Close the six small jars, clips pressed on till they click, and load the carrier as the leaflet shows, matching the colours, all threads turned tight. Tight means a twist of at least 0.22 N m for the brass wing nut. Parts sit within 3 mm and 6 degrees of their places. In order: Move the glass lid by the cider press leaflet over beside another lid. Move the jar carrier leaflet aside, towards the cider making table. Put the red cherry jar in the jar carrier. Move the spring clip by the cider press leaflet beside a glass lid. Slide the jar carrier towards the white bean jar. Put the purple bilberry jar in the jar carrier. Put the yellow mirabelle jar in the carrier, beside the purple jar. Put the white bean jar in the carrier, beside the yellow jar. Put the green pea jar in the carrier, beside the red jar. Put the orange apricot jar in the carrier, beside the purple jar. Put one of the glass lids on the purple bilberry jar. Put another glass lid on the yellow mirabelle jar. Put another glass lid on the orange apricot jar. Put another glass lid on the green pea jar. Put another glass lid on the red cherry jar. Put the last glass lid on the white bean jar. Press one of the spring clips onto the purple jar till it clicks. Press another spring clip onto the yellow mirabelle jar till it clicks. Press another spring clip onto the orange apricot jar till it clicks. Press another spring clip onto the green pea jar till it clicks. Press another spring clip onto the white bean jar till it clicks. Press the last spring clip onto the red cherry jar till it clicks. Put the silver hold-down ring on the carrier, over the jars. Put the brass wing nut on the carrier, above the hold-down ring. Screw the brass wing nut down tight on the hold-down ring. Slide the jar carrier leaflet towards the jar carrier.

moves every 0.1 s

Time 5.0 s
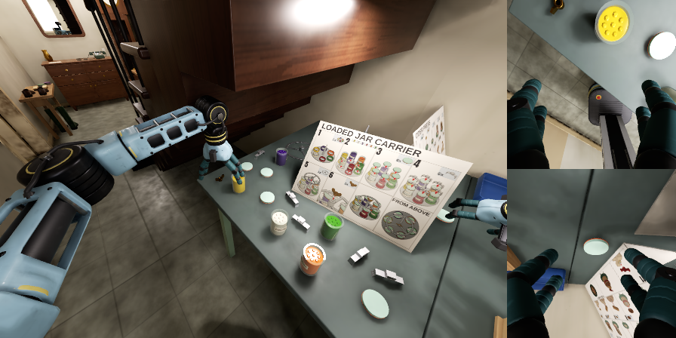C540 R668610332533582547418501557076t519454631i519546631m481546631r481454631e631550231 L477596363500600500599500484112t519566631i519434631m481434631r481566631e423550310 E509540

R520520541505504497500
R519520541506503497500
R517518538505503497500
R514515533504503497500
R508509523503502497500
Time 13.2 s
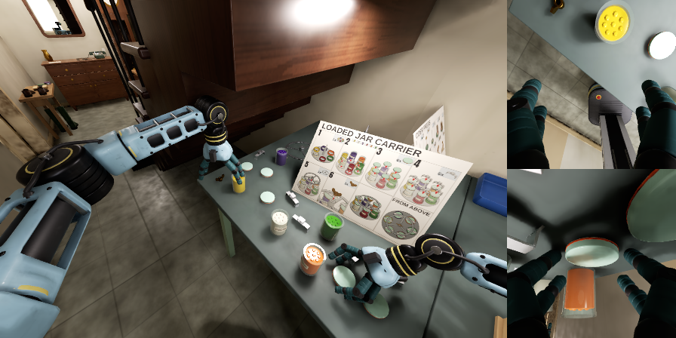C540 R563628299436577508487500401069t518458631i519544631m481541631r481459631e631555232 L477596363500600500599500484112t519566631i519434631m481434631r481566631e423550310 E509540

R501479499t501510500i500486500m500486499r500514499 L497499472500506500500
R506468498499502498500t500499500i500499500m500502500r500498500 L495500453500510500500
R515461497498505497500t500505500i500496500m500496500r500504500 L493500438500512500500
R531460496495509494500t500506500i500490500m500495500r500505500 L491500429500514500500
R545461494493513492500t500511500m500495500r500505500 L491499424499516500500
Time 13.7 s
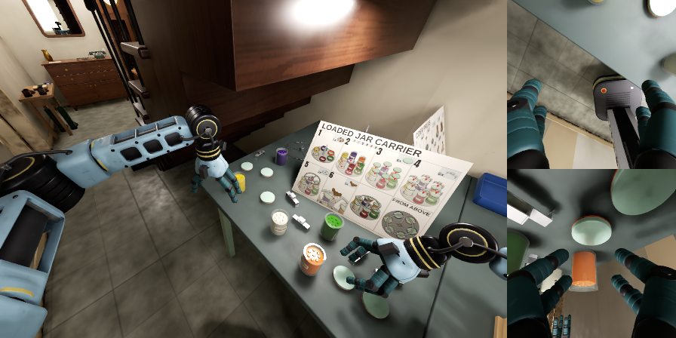C540 R569615298440579510481498402048t519468631i519532631m481532631r481468631e632555225 L475596343500600501596501470112t519566631i519434631m481434631r481566631e411551304 E509540

R556463494491515490500t500505500i500495500m500495500r500505500 L491500424499516500500
R560464493489516489500t500504500i500496500m500495500r500505500 L492500426498516500500
R562464493488516489500t500501500i500498500m500499500r500501500 L493500437498513500500
R562464493488516490500t500505499i500491498m500493499r500507499 L494500451498510500500
R560465493488516491500t500501500i500499500m500499500r500501500 L496500470498506500500
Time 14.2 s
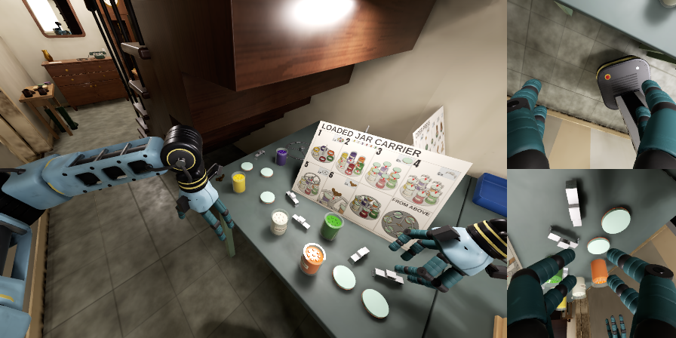C540 R593601296454588510459489410033t519475630i519524630m481526631r481474631e631556215 L472596319500600501588501453112t519566631i519434631m481434631r481566631e400552297 E509540

R556468493488515492500t500505499i500492498m500491498r500509498 L498500484
R547473495489513493500t500499501i500503501m500500501r500499501
R535479496492510495500i500503501
R521487498495506497500
R510493498497503498500t500499500m500502500
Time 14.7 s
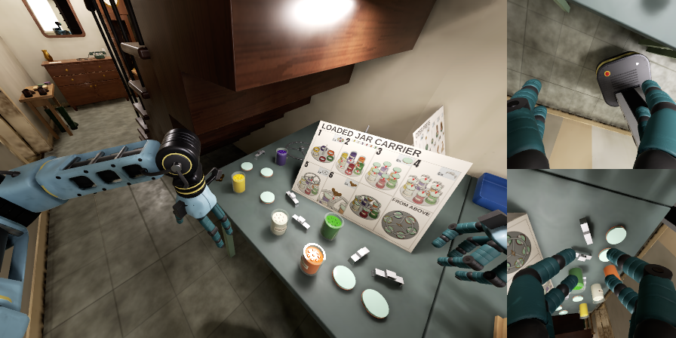C540 R609593294461592506445482418035t519474631i519525631m481525631r481474631e630555215 L472596316500600500588500452112t519566631i519434631m481434631r481566631e399552295 E509540

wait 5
R500500499
L499499498
hold
hold
hold
B500500501
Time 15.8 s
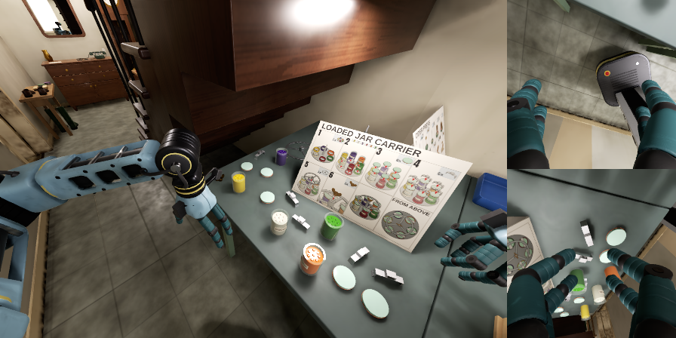C540 R610593294462592505444482419036t519474631i519526631m481526631r481474631e631555216 L472596316500600500588500452112t519566631i519434631m481434631r481566631e399552295 E509540

B502504511
B505511528
B509519546
B511524557
L496501501 B511524558
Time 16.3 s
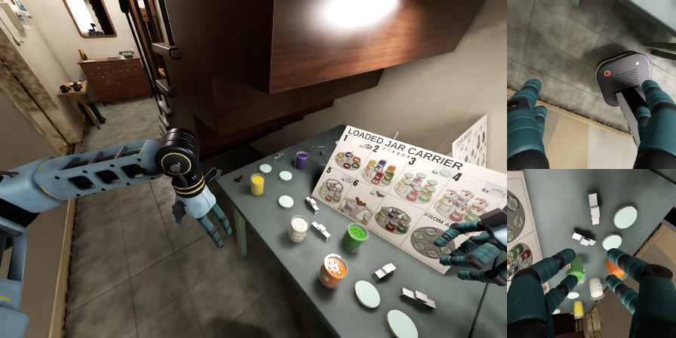C540 R609593295462592505444482419036t519474631i519526631m481526631r481474631e630555216 L471596316500600500588500452112t519566631i519434631m481434631r481566631e398552295 E509540

B509520550
B506514535
B504506517
B509496514
B522486526
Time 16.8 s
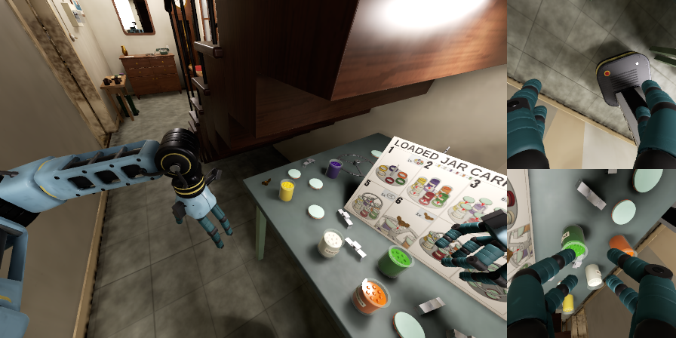C539 R610592294462592506444482419036t519474631i519526631m481526631r481474631e632555216 L472595316500600500588500452112t519566631i519434631m481434631r481566631e400552296 E509540

B536480543
B544476553
B545476554
B539479547
B528485533
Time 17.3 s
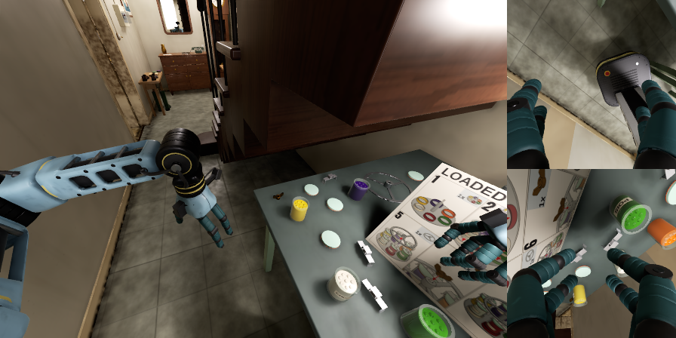C540 R610593294462592505445481419036t519474631i519526631m481526631r481474631e630555215 L472596315500600499588500452112t519566631i519434631m481434631r481566631e398552294 E509540

B513493516
hold
hold
hold
hold
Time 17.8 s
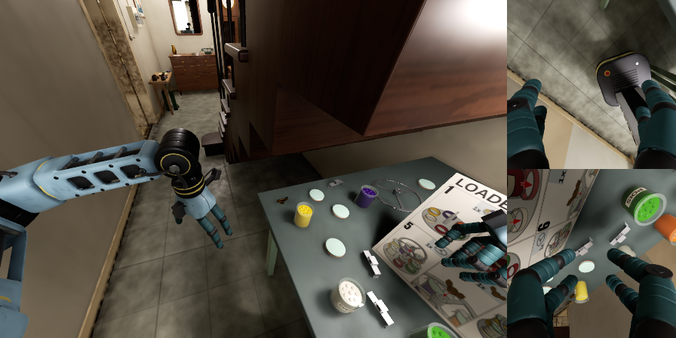C539 R610592294462592506444482419036t519474631i519526631m481526631r481474631e631555216 L472595316500600500588500452112t519566631i519434631m481434631r481566631e399552296 E509540

hold
hold
hold
hold
hold
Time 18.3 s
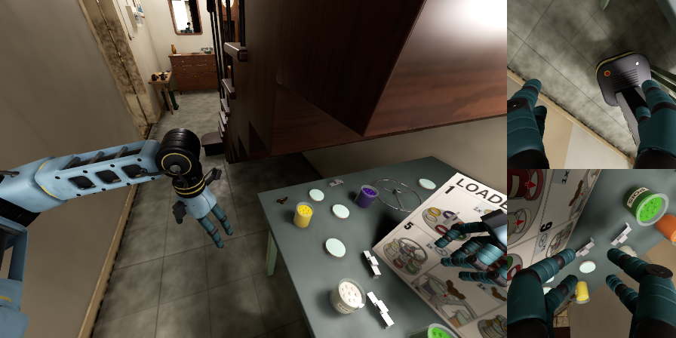C540 R610592294462592505444482419036t519474631i519526631m481526631r481474631e631555216 L472596316500600500588500452112t519566631i519434631m481434631r481566631e399552296 E509540

hold
R499498499 L499498499
R499492499e500493501 L499492499e500493500
R499483499e500484501 L499484499e500484500
R499474499e500476501 L499475499e501476501
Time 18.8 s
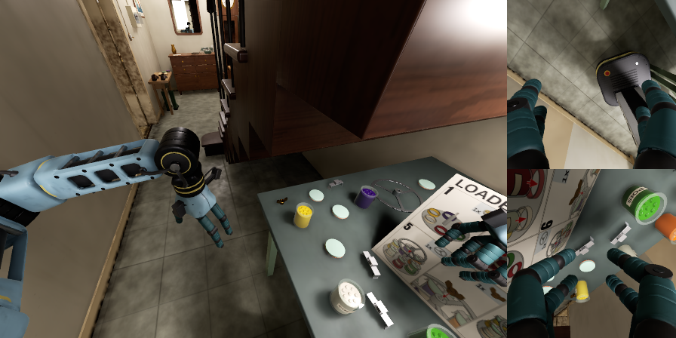C540 R610592294462592505444482419036t519474631i519526631m481526631r481474631e631555216 L472595316500600500588500452112t519566631i519434631m481434631r481566631e399552295 E509540

R499467499e500471502 L499468499e501471501
R499465499e500469502 L499465499e501469501
R499465499e500468502 L499465499e501468501
R499467499e500468501 L499467499e501469501
R499469499e500468501 L499469499e501469501
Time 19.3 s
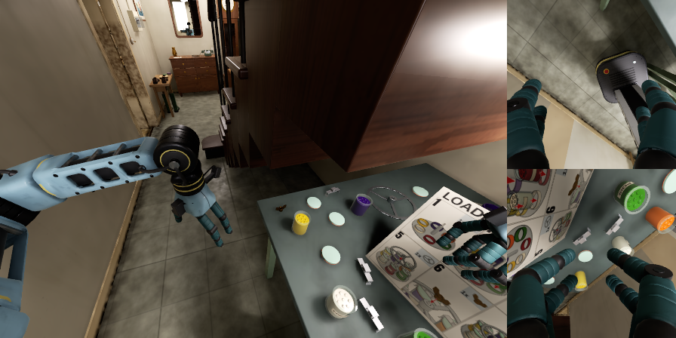C540 R610591294462592505444482419036t519474631i519526631m481526631r481474631e631555216 L472594316500600500588500452112t519566631i519434631m481434631r481566631e399552295 E509540

R499468499e500468501 L500469499e501469501
R499468499e500469501 L500469499e500469500
R499471499e500470500 L499472499e500470500
R499479499e500473500 L499479499e499474500
R499488499 L499488499
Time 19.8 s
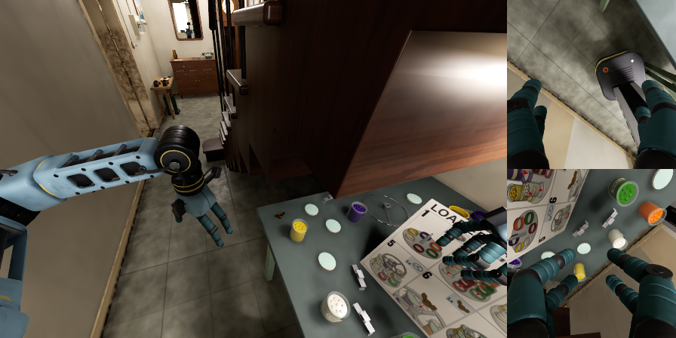C540 R610591294462592505444482419036t519474631i519526631m481526631r481474631e631555216 L472595316500600500588500452112t519566631i519434631m481434631r481566631e399552295 E509540

hold
L499498499
hold
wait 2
E497500
E481502
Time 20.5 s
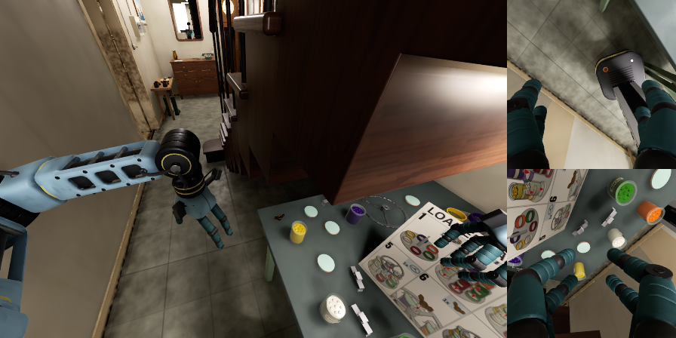C540 R610593294462592505445482419036t519474631i519526631m481526631r481474631e631555216 L472596316500600500588500452112t519566631i519434631m481434631r481566631e399552295 E509540

E452506
E417510
E385513
E365515
R500499499 E358516
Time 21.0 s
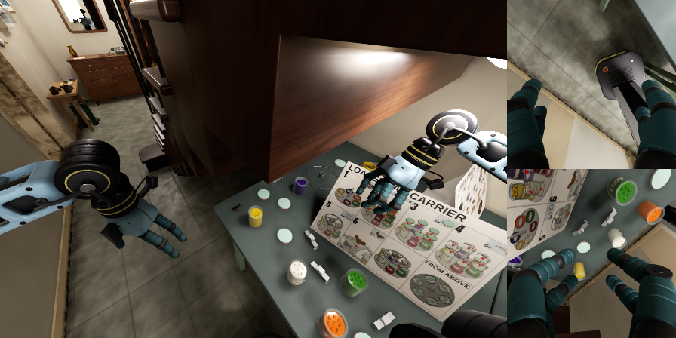C542 R575592333463592489483482403036t519474631i519526631m481526631r481474631e626554270 L440595296500600500600500492112t519566631i519434631m481434631r481566631e382551247 E485542

E368516
E391513
E426509
hold
hold
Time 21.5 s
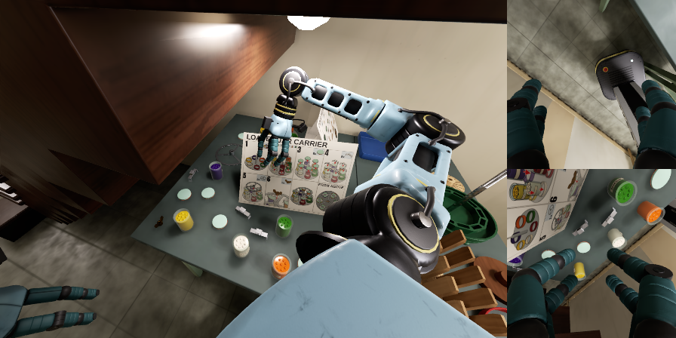C546 R514591356474592472534482408036t519474631i519526631m481526631r481474631e590553328 L417594255500600500590500544112t519566631i519434631m481434631r481566631e392550184 E454546

hold
hold
hold
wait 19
R505489499500501499500
R513481499500502498500
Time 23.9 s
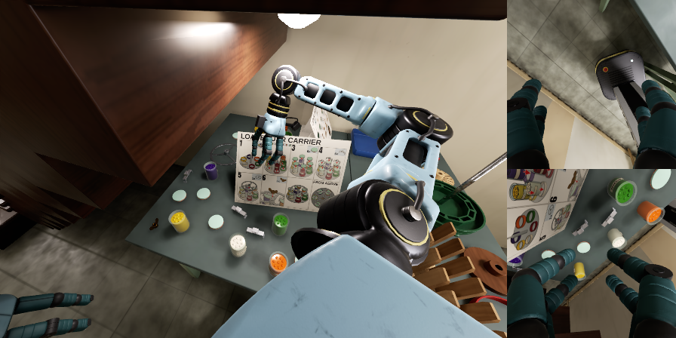C546 R512590356474592471536482409036t519474631i519526631m481526631r481474631e588553329 L416594253500600500589500546112t519566631i519434631m481434631r481566631e393550181 E453546

R531481500499505495500
R548488501499508492500
R562494504498512490500
R567498510497513488500
R562499523495515486500
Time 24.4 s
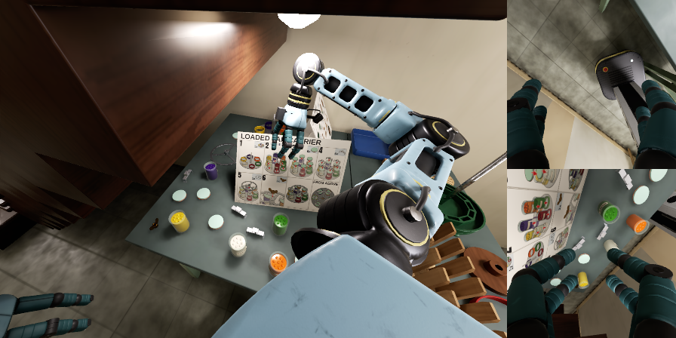C546 R529585358480594473523478405036t519474631i519526631m481526631r481474631e594556323 L416594253500600500589500546112t519566631i519434631m481434631r481566631e393550182 E453546

R552499537494516485500
R533499552494516485500
R516499562494515486500
R503500564495513487500
R496500562495512489500
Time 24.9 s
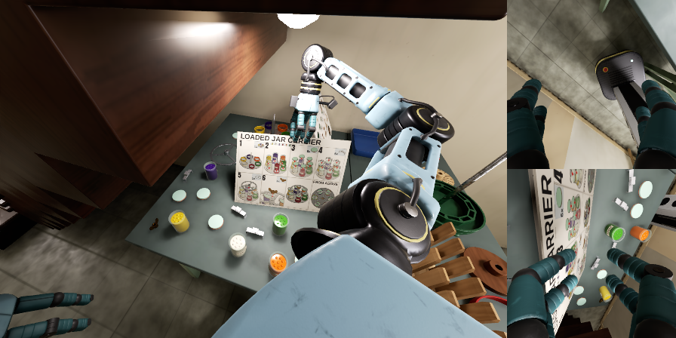C546 R543585378490594467499466406036t519474631i519526631m481526631r481474631e586551331 L416594253500600500589500546112t519566631i519434631m481434631r481566631e392550181 E453546

R494506549497510491500e451488534
R495512534499507494500e462497524
R497513518500504496500e466438506
R499510508e461413498 Le500500501
Re468414494
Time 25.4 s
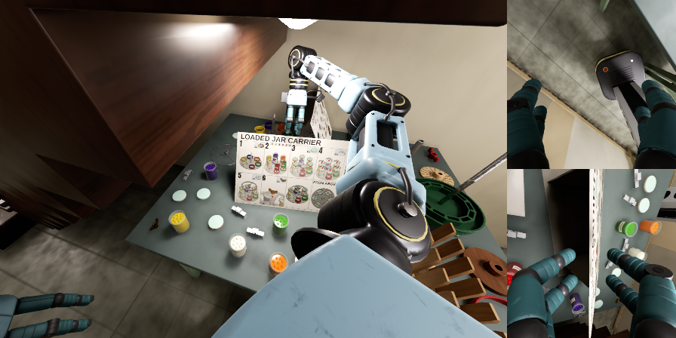C546 R538589391495592462490462408036t519474631i519526631m481526631r481474631e570545341 L416595253500600500589500546112t519566631i519434631m481434631r481566631e393551181 E453546

Re475427491
Re479441490
Re479454493
Re477458494
Re477459495
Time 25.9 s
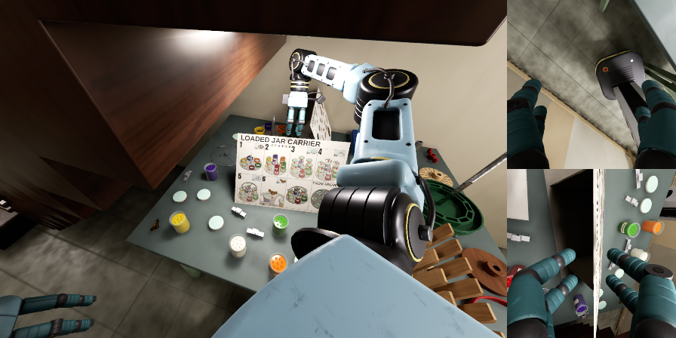C546 R541591392495593463487463408036t519474631i519526631m481526631r481474631e570538340 L416595253500600500589500546112t519566631i519434631m481434631r481566631e392552181 E453546

Re477460495
hold
hold
R500504492t500505500i500495500m500495500r500506500
R499508488501499500500e513514496
